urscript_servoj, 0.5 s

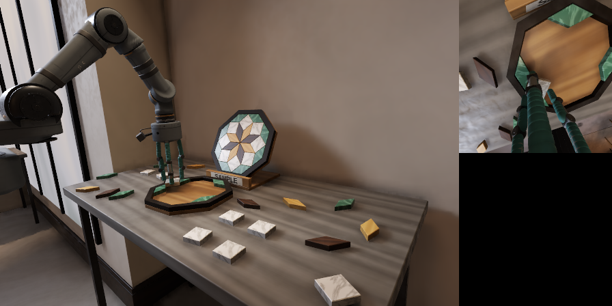R joints 30 -32 39 109 -10 37 -30, 560 -67 54, 0 0 -100, 37 -93 0, 58. Torso joints 768. Base. Camera 76 -834 317, 70 68 -21, 69 -72 -6
servoj([0.5234, -0.5547, 0.6785, 1.8954, -0.1685, 0.6530, -0.5198])
rq_move(139)
set_torso([0.768])
set_base([0.000, 0.000, 0.0000])

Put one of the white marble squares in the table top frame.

servoj([0.5247, -0.5577, 0.7058, 1.9024, -0.1572, 0.6117, -0.5070])
rq_move(146)
